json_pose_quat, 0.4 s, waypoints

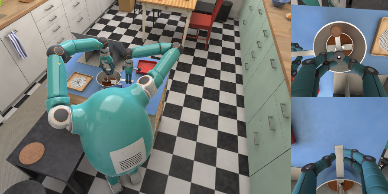R 331 -250 86, 1 1 -100, -82 58 0, 16, tips 0 -17 144, 12 16 146, -12 16 146. L 426 -127 144, -1 -1 -100, 70 71 -2, 17, tips 0 18 144, 12 -20 147, -12 -12 145. Base. Camera -565 132 1031, 56 -33 -76, -47 -88 3
{"right": {"position": [0.331, -0.250, 0.086], "rotation": [0.005, -0.461, 0.888, 0.002], "gripper": 0.016, "thumb": [0.000, -0.017, 0.144], "index": [0.012, 0.016, 0.146], "middle": [-0.012, 0.016, 0.146]}, "left": {"position": [0.426, -0.127, 0.144], "rotation": [0.003, -0.379, -0.925, 0.007], "gripper": 0.017, "thumb": [0.000, 0.018, 0.144], "index": [0.012, -0.020, 0.147], "middle": [-0.012, -0.012, 0.145]}, "base": [0.000, 0.000, 0.000]}

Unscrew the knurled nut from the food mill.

{"right": {"position": [0.330, -0.251, 0.086], "rotation": [0.005, -0.461, 0.888, 0.001], "gripper": 0.001, "thumb": [0.000, 0.013, 0.128], "index": [0.012, -0.007, 0.135], "middle": [-0.012, -0.007, 0.135]}, "left": {"position": [0.425, -0.124, 0.143], "rotation": [0.004, -0.120, -0.993, 0.002], "gripper": 0.005, "thumb": [0.000, 0.019, 0.144], "index": [0.012, -0.021, 0.147], "middle": [-0.012, -0.013, 0.145]}}
